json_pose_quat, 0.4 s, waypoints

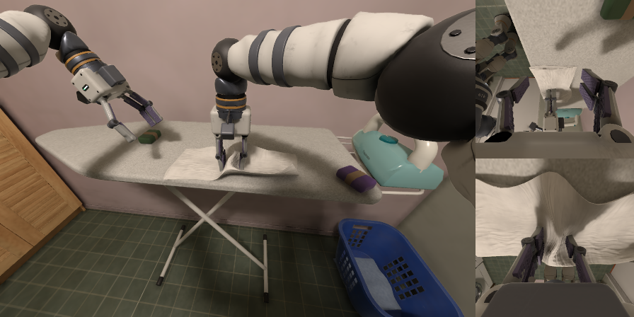R 487 45 900, 0 1 -100, 1 -100 -1, 37. L 517 277 981, -2 -50 -86, 100 -7 2, 90. Camera 153 6 1152, 82 6 -57, 7 -100 0
{"right": {"position": [0.487, 0.045, 0.900], "rotation": [0.003, -1.000, -0.005, 0.001], "gripper": 0.037}, "left": {"position": [0.517, 0.277, 0.981], "rotation": [0.184, 0.708, 0.656, -0.185], "gripper": 0.090}}

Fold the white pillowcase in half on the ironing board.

{"right": {"position": [0.487, 0.045, 0.898], "rotation": [0.002, -1.000, -0.007, 0.000], "gripper": 0.075}, "left": {"position": [0.517, 0.277, 0.980], "rotation": [0.184, 0.708, 0.657, -0.185]}}
